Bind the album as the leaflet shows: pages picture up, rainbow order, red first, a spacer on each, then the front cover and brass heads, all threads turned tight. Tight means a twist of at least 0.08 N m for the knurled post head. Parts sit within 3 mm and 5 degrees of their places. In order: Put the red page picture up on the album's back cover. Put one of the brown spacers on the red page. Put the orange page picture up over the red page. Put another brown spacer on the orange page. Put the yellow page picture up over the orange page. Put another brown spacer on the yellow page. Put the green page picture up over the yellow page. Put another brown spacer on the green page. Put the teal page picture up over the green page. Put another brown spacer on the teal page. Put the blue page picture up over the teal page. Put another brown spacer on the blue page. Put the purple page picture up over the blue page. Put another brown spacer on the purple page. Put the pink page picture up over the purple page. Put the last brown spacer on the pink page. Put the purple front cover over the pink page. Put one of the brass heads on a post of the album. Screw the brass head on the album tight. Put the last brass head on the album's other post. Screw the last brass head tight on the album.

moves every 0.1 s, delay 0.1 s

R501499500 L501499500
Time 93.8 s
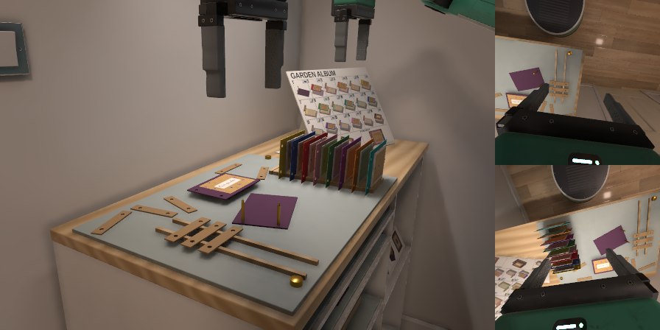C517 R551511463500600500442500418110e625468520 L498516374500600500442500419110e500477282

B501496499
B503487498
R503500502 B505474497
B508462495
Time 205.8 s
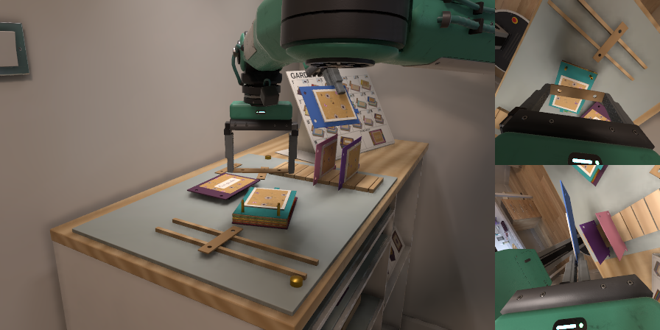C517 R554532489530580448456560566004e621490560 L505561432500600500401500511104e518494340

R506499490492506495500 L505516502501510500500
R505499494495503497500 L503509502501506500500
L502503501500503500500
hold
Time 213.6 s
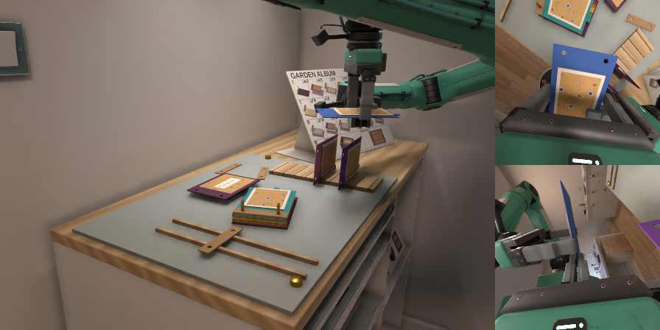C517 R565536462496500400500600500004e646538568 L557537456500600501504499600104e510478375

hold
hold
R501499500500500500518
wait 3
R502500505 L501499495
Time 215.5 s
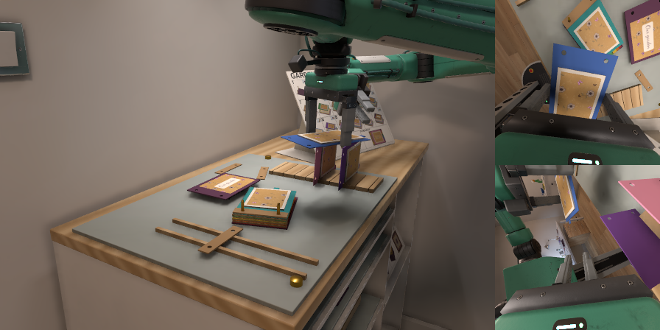C517 R568543477521543412487590541022e639516571 L538549449501600501454500589104e511487360

R503506507515490506500 L481514500500482500500
R503506508515490507500 L481513499500483500500
R503507508515490507500 L481513499500483501500
R503506508515490507500 L480513500500482501500
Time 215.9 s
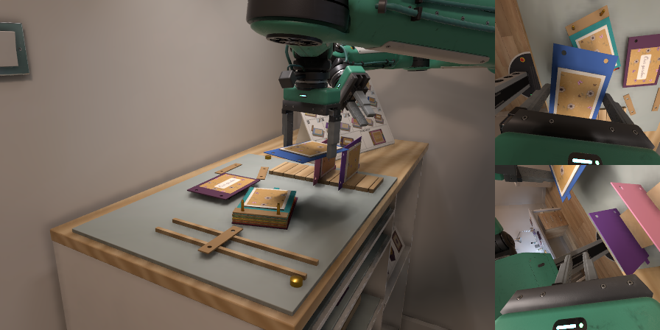C517 R569546480529564429472577558022e633507569 L529556449501600501432500573104e511489358

R503505508514490508500 L480513500500482500500
R502505509514490508500 L480513500500482500500
R501505509513490509500 L481513500500482501500
R502505508512490509500e495481495 L482513499500483501500e499504504
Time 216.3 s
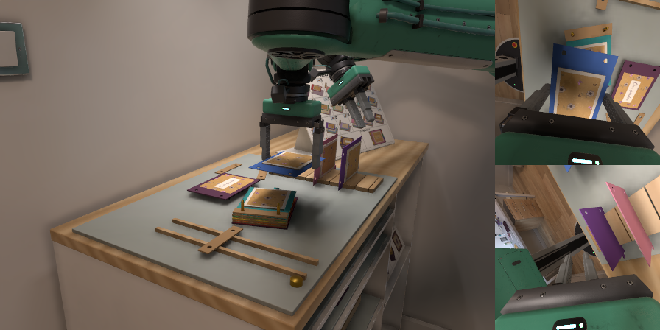C517 R569549484530581449455559567022e630499567 L520562449500600501414500552104e511492357

R502505508512491509500e494483494 L483511499500485500500e499502504
R501503506509493507500 L487508500500488500500
R501502504506495505500 L492505500500492500500
L497502501500496501500
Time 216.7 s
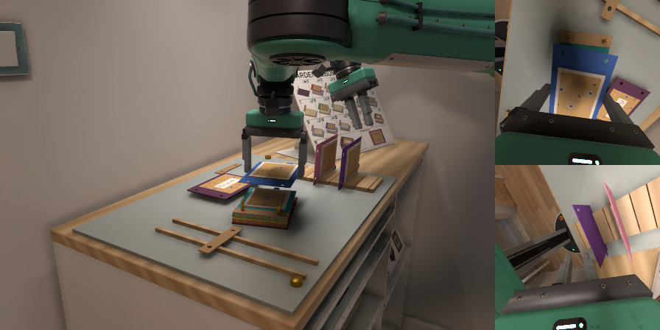C517 R569551487525591467440541568022e628492565 L512568449500600500405500530104e511494358

R502499501501499501500 L500500500
L501499500
hold
hold
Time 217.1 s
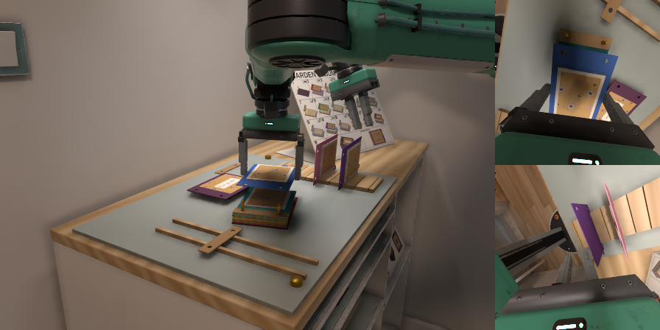C517 R569551488524593471437538568022e628491565 L510569449499600500404499527104e511494358

hold
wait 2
L500501493500499500500
L498503486
L497505483500499499500
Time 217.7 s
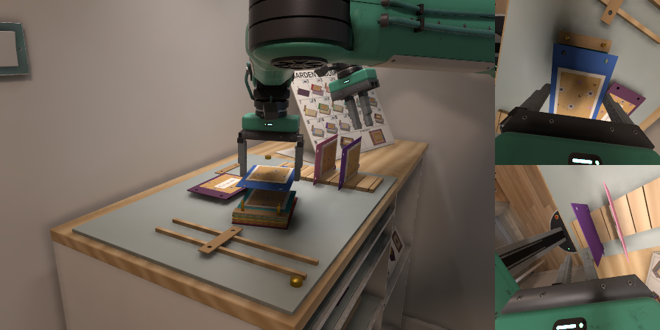C517 R569551488524593471437538568022e628491565 L510569447500600500403500526104e511495357

L498507485499499499500
L499509491
L501510498
L501510501
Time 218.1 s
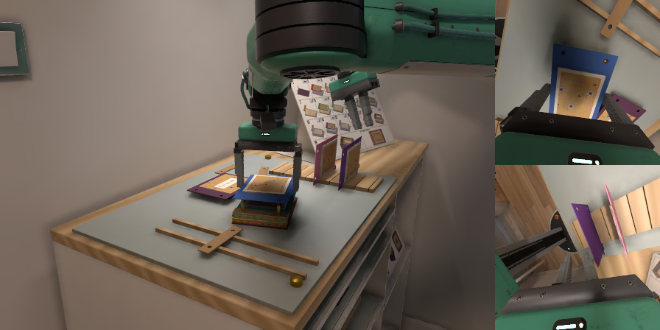C517 R569551488524593471437538568022e628491565 L509573442501600500403501525104e513496352

L501511500
L501511500
L502509500
L502505500
